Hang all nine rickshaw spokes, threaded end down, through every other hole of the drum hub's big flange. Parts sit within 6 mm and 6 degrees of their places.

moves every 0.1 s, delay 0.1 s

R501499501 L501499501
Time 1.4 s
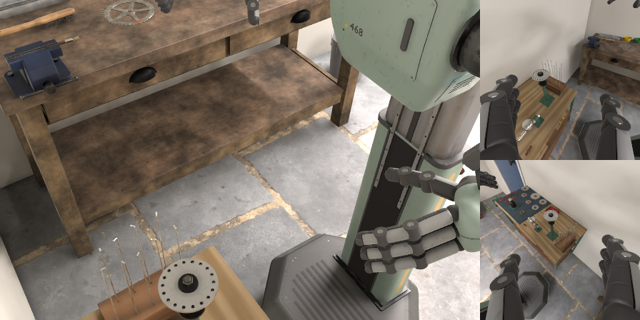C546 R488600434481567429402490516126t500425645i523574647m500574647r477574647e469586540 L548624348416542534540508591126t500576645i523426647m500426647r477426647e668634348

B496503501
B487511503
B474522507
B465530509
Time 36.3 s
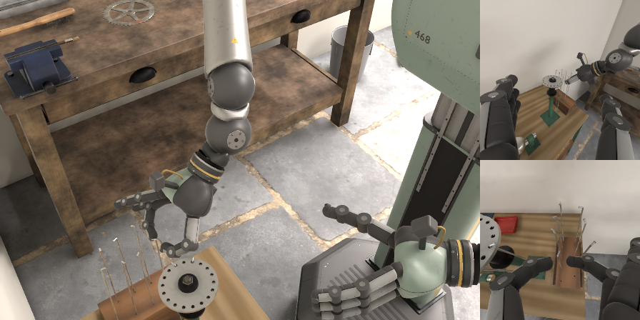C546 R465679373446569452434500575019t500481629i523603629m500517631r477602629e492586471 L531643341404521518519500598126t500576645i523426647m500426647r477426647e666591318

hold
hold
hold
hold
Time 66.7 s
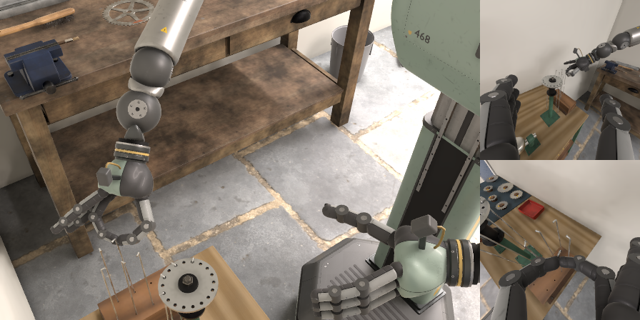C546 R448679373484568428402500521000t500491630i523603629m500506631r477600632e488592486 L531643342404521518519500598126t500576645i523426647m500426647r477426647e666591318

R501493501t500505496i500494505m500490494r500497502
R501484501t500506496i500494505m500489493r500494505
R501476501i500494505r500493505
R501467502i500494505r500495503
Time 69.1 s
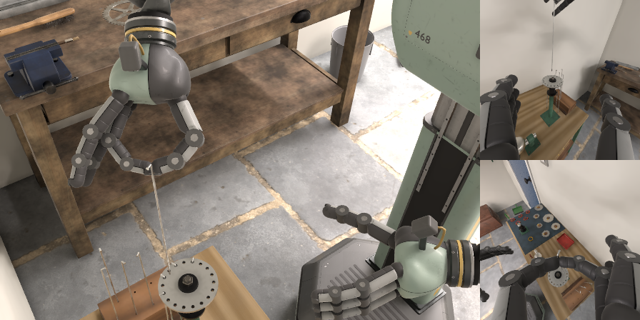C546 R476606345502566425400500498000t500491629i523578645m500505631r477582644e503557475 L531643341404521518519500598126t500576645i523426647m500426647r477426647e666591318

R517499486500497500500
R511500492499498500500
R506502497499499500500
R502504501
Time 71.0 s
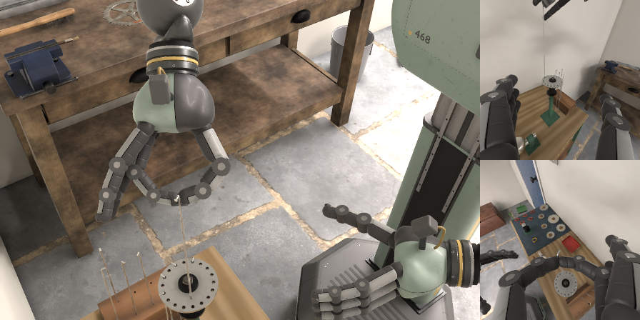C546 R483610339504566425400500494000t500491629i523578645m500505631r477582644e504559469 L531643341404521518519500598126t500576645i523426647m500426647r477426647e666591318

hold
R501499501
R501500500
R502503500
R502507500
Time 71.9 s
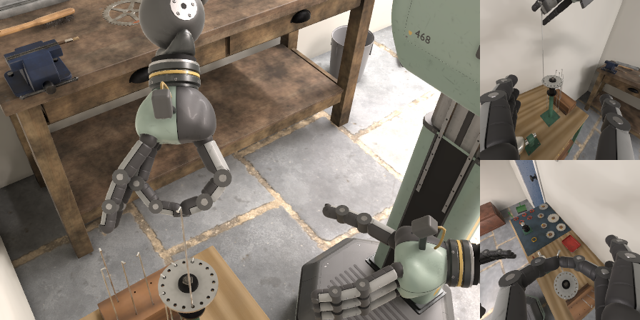C546 R483614338505566425400500494000t500491629i523578645m500505631r477582644e504561468 L531643341404521518519500598126t500576645i523426647m500426647r477426647e666591318

R501501502
hold
hold
hold
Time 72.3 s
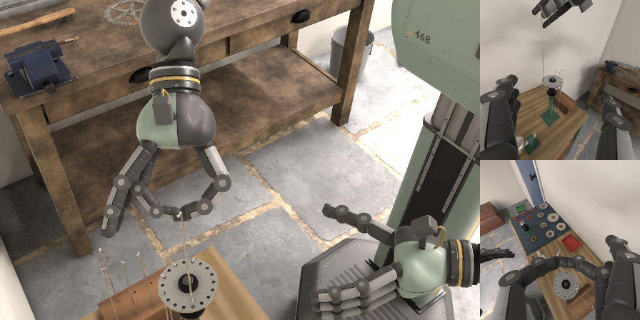C546 R483616338504566425400500494000t500491629i523578645m500505631r477582644e503561468 L531643341404521518519500598126t500576645i523426647m500426647r477426647e666591318

R500503502
R500509502
R500521502
R500534503
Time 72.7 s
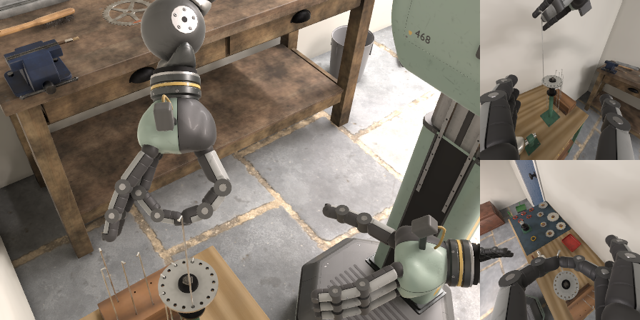C546 R483619338504566425400500494000t500491629i523578645m500505631r477582644e503562468 L531643341404521518519500598126t500576645i523426647m500426647r477426647e666591318

R500546503
R499552503
R500553502
R500554503
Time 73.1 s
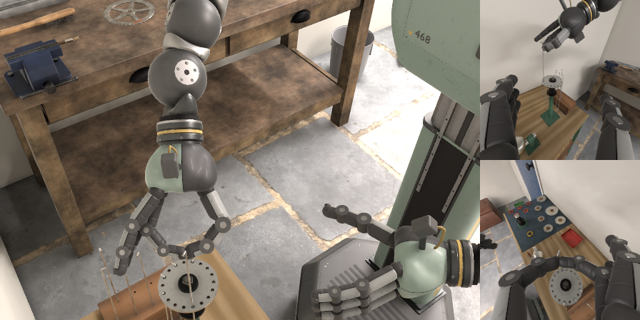C546 R483639338505566425400500494000t500491629i523578645m500505631r477582644e499570467 L531643341404521518519500598126t500576645i523426647m500426647r477426647e666591318

R501549503
R501541503
R500525502
R500512502
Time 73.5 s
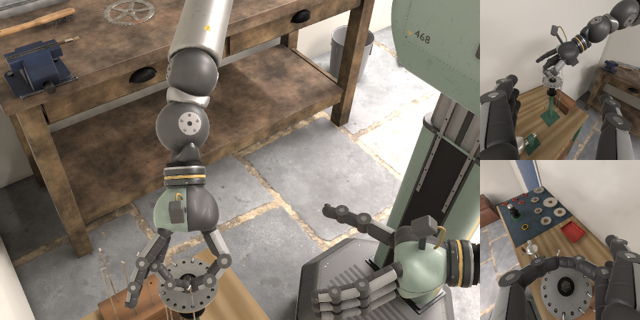C546 R483659339505566425400500494000t500491629i523578645m500505631r477582644e496582464 L531643341404521518519500598126t500576645i523426647m500426647r477426647e666591318

R500504502
hold
hold
hold
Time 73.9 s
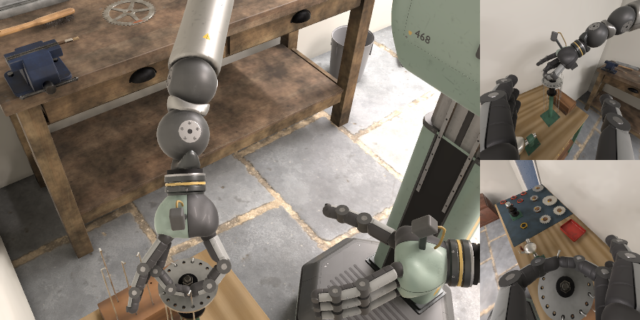C546 R483662339505566425400500494000t500491629i523578645m500505631r477582644e496584464 L531643342404521518519500598126t500576645i523426647m500426647r477426647e666591318

R501503502t500503498m500494496
R501508502t500500501m500499500
R500510502t500499500m500501500
R500509501
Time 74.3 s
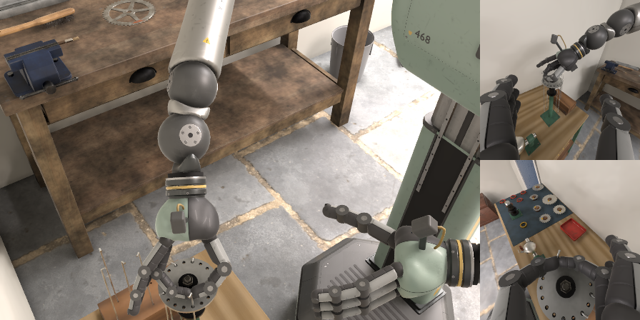C546 R483664339505566425400500494000t500490630i523578645m500505631r477582644e495585463 L531643341404521518519500598126t500576645i523426647m500426647r477426647e666591318

R501506501t500498500m500502500
R501503502t500496500i500510495m500505500r500508495
Rt500493500i500517491m500508500r500512492
R500496503t500491500i500515492m500511500r500513492
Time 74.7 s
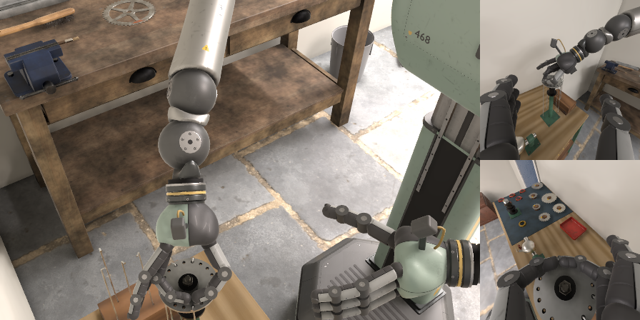C546 R483667339505566425400500494002t500488630i523582643m500508631r477585642e495587463 L531643341404521518519500598126t500576645i523426647m500426647r477426647e666591318

R500489505t500493499i500515490r500513491
R500484507500501500500t500496499i500510492r500510492
R498485510500505500500
R496488513500510500500i500504496e500487507
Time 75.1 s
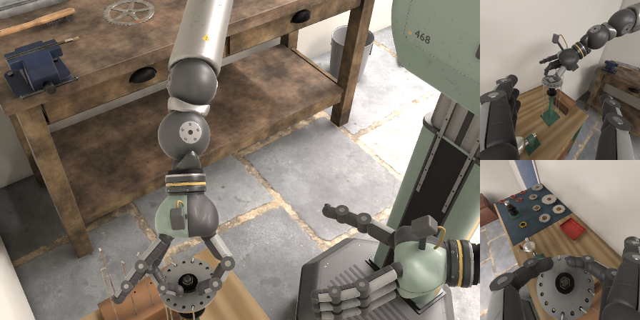C546 R482662341503566425400500496018t500481629i523599632m500517631r477599632e495585465 L531643341404521518519500598126t500576645i523426647m500426647r477426647e666591318

R494493514501514500500i500503498r500504496
R492497515501516500500r500504496
R492499515500517500500
R492499515500517500500
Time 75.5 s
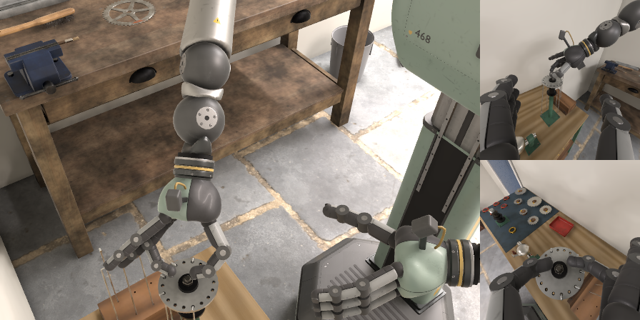C546 R479660346488567426401500517019t500481629i523603629m500518631r477599632e495579469 L531643341404521518519500598126t500576645i523426647m500426647r477426647e666590318

R492499515501518499500
R491500515501518499500
R492500515501517500500
R491501515501517500500
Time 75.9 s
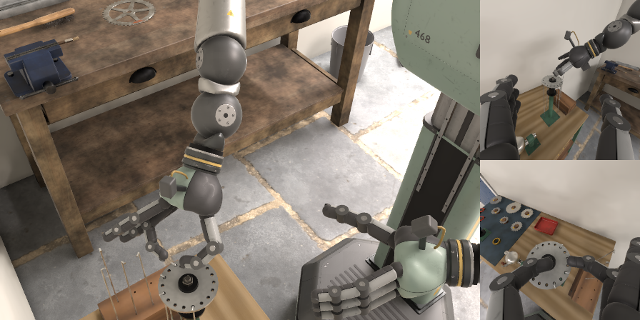C546 R475660352469567433409500542019t500481629i523603629m500518631r477599633e495577470 L531643341404521518519500598126t500576645i523426647m500426647r477426647e666590318

R490504518501514500500
R488510521501511500500
R484518526500506500500
R483523528
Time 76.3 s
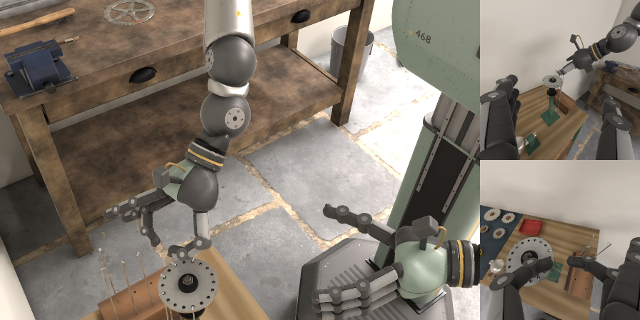C546 R470663360457568441419500559019t500481629i523603629m500518631r477599633e495577470 L531643341404521518519500598126t500576645i523426647m500426647r477426647e666590318

R482525527e488522521
R484523520e490524517
R487521509e494521506
R490517498
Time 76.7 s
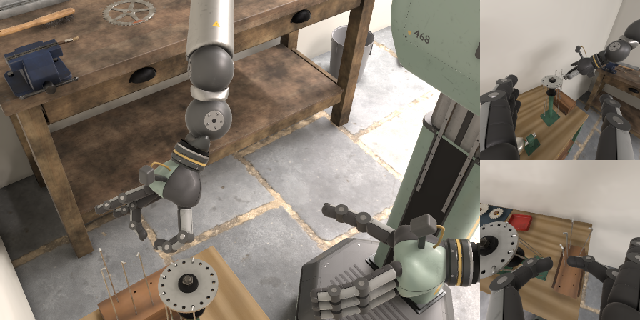C546 R462674370457568441419500559019t500481629i523603629m500518631r477599633e490585479 L531643342404521518519500598126t500576645i523426647m500426647r477426647e666591318

R492511493
R495506493
R497501496
R498500499
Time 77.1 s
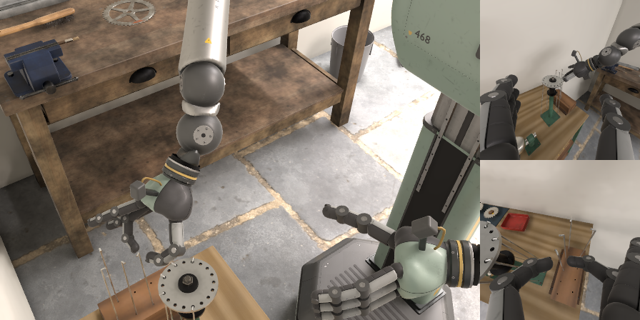C546 R459679367457568441419500559019t500481629i523603629m500518631r477599633e490590476 L531644341404521518518500598126t500576645i523426647m500426647r477426647e666591318

hold
hold
hold
hold
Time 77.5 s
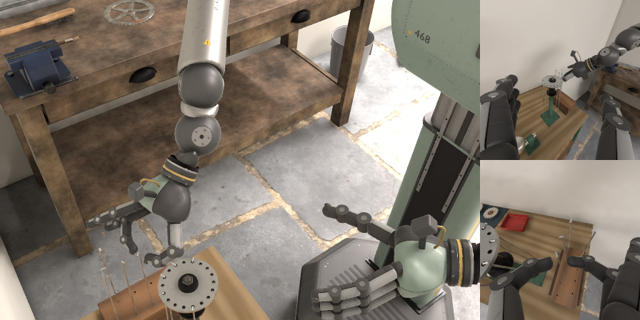C546 R458679366457568441419500559019t500481629i523603629m500518631r477599633e490590476 L531643342404521518519500598126t500576645i523426647m500426647r477426647e666591318

hold
hold
R501498501
hold
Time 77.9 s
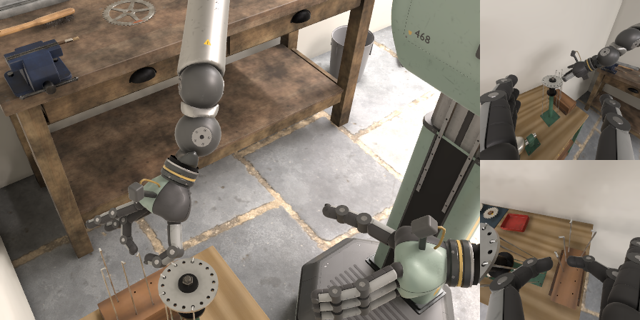C546 R458679366457568441419500559019t500481629i523603629m500518631r477599633e490590475 L531643341404521518519500598126t500576645i523426647m500426647r477426647e666591318

hold
hold
hold
hold
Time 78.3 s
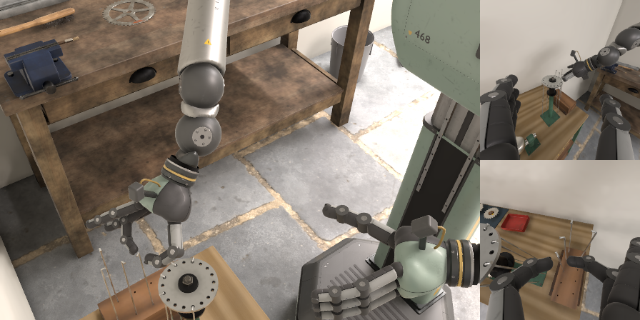C546 R458679366457568441419500559019t500481629i523603629m500518631r477599633e490590475 L531643341404521518519500598126t500576645i523426647m500426647r477426647e666591318

hold
hold
hold
hold
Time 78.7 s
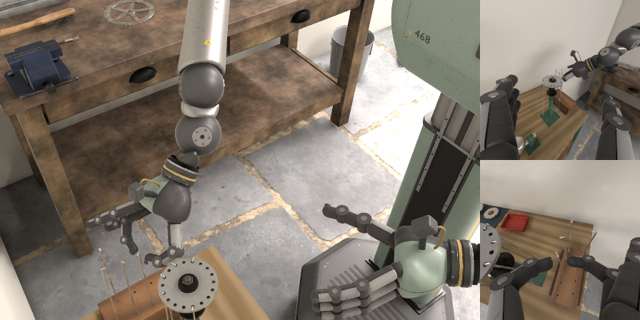C546 R458679366457568441419500559019t500481629i523603629m500518631r477599633e490590475 L531643341404521518519500598126t500576645i523426647m500426647r477426647e666591318

hold
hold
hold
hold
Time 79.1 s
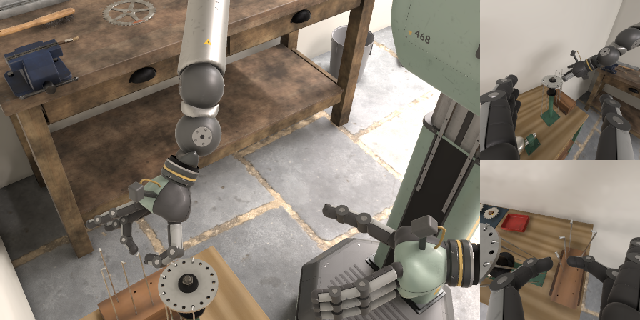C546 R458679366457568441419500559019t500481629i523603629m500518631r477599633e490590475 L531643341404521518519500598126t500576645i523426647m500426647r477426647e666591318

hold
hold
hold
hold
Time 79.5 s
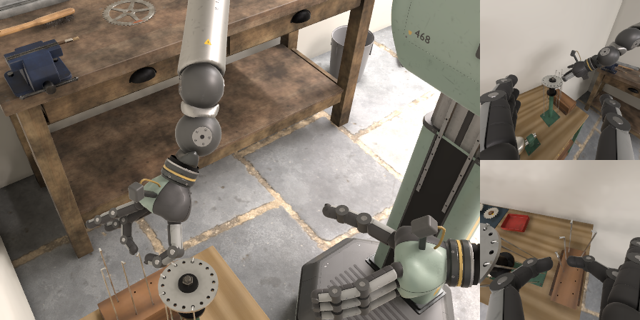C546 R458679366457568441419500559019t500481629i523603629m500518631r477599633e490590475 L531643341404521518519500598126t500576645i523426647m500426647r477426647e666591318

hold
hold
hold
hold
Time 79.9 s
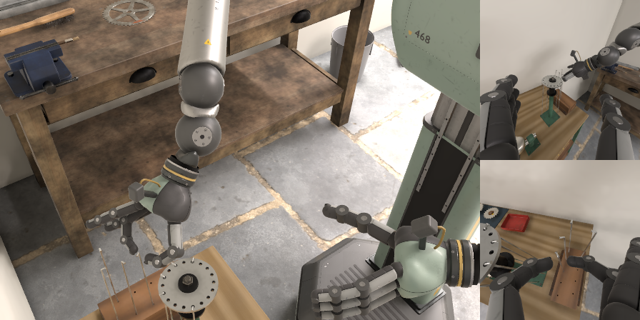C546 R458679366457568441419500559019t500481629i523603629m500518631r477599633e490590475 L531643341404521518519500598126t500576645i523426647m500426647r477426647e666591318

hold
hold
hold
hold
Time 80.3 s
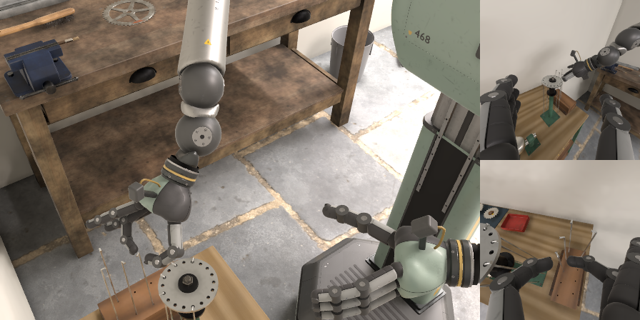C546 R458679366457568441419500559019t500481629i523603629m500518631r477599633e490590475 L531643341404521518519500598126t500576645i523426647m500426647r477426647e666591318

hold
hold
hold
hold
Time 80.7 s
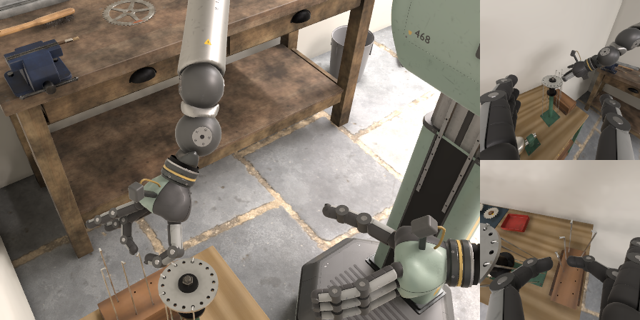C546 R458679366457568441419500559019t500481629i523603629m500518631r477599633e490590475 L531643341404521518519500598126t500576645i523426647m500426647r477426647e666591318

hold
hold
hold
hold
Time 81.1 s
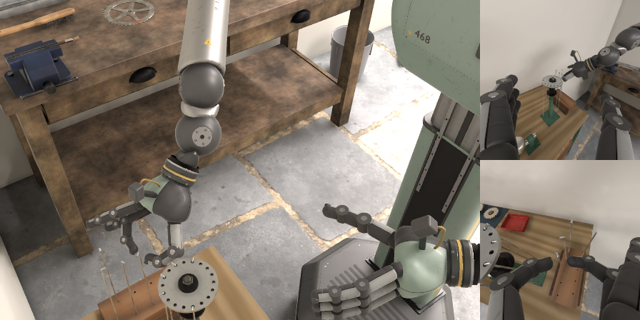C546 R458679366457568441419500559019t500481629i523603629m500518631r477599633e490590475 L531643341404521518519500598126t500576645i523426647m500426647r477426647e666591318

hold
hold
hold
Rt500503500m500496499
